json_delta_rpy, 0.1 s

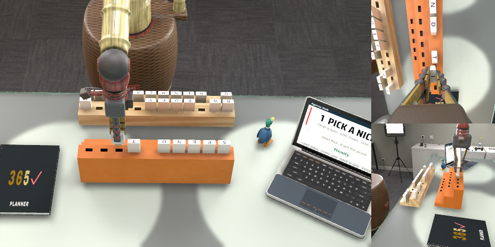R 704 -45 201, -1 -1 -100, 100 -6 -1, 15. Camera 1821 -1 1590, -63 9 -77, 8 100 4

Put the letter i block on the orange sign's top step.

{"arm": {"position": {"x": 1.1, "y": 0.2, "z": -2.7}, "grip": 0.06}}
